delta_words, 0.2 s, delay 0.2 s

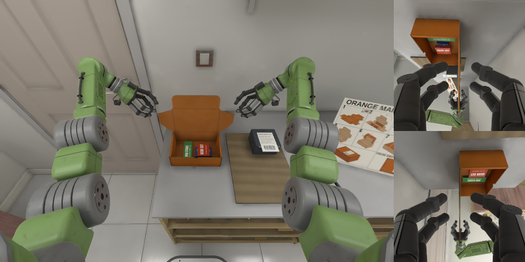R 193 485 566, -71 71 0, 0 0 -100, 36, tips 19 -26 147, 18 26 146, -18 26 146, -18 -26 146. L -199 486 568, 71 71 0, 0 0 100, 36, tips 19 26 147, 18 -26 147, -18 -26 147, -18 26 147. Base. Head 0 48. Camera 1569, 0 75 66, 100 0 0

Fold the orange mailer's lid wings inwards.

R left 38 down 38 near 7 tipaway 1 close 13t500507499i500494499m500494499r500507500 L right 38 down 37 near 6 tipaway 1 close 14t500491498i500510497m500511498r500488498 B500500500
